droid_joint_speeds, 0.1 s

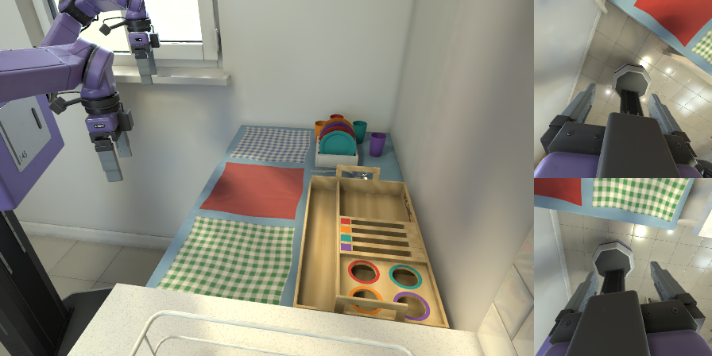R joints 152 49 50 123 -22 -99 88, 382 -181 1046, 0 0 -100, 0 -100 0, 94. L joints 150 44 59 106 -9 -116 91, 416 179 1134, 0 0 -100, 0 -100 0, 94. Torso joints 691. Base. Camera 605 -858 1405, 12 83 -54, 99 -16 -2

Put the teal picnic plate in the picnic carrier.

[-0.04, -0.02, 0.00, -0.05, -0.01, 0.01, -0.03, 0.00, -0.04, -0.02, 0.00, -0.05, -0.01, 0.00, -0.03, 0.00, 0.000, 0.122, 0.000, 0.00]
